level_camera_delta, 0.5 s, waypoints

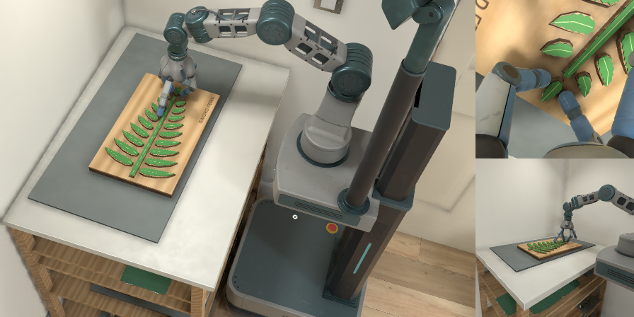R -84 1439 1303, -1 100 1, -91 -1 42, 21, tips 0 -20 157, 114 0 146, 0 20 158, -114 0 146. Base. Camera 1491, 6 81 59, 100 -8 0

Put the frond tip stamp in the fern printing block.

R500488498500500500515t500490500i508500494m500508499r494500496 B500500500
